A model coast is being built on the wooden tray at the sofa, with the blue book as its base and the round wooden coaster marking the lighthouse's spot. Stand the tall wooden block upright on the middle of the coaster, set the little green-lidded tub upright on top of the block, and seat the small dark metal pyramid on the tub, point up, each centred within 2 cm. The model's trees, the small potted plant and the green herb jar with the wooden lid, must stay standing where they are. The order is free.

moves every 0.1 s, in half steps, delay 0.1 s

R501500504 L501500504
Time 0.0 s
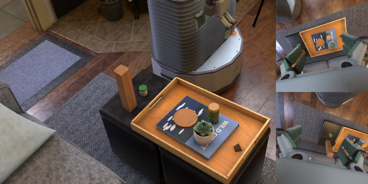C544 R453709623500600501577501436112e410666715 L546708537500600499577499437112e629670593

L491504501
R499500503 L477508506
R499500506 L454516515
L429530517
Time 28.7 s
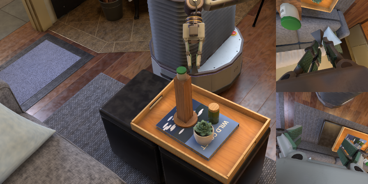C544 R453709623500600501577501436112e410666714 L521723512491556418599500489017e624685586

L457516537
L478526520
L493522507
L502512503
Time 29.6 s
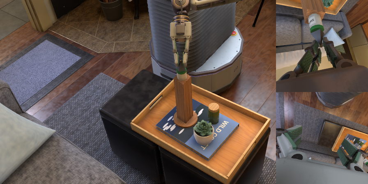C544 R453709623500600501577501436112e410666714 L512727520491556418599500489017e616683583

L499500498
L498504497
L499506498
L500506500
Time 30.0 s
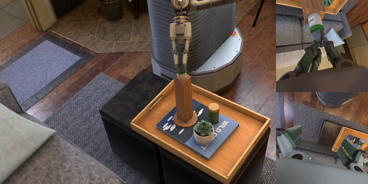C544 R453709623500600501577501436112e410666714 L511728519491556418599500489017e616684583

L500504500
L499498503
hold
hold
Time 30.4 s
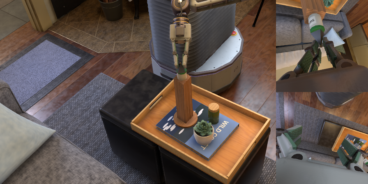C544 R453709623500600501577501436112e410666714 L511729519491556418599500489016e615684583

hold
hold
hold
L501498502500500500525
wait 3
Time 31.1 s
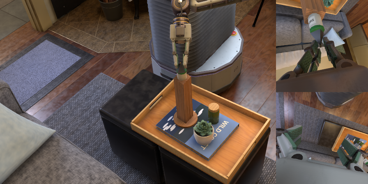C544 R453709623500600501577501436112e410666714 L511729519491556418599500489025e616684583

hold
L499490503
L499476503499500498540
L502452511499500498540
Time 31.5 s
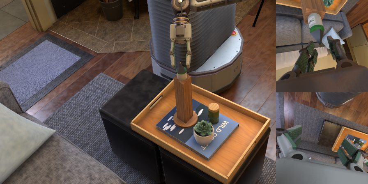C544 R453709623500600501577501436112e410666714 L511728519491556418599500489042e616684583

L508428522500500500540
L517418539500500500540
L526422555500500500525e526488513
L530436562e527490515
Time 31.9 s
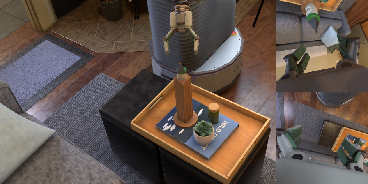C544 R453709623500600501577501436112e410666714 L514714523491556417599500489104e619681585

L528450558
L522468546
L513482533
L507492517
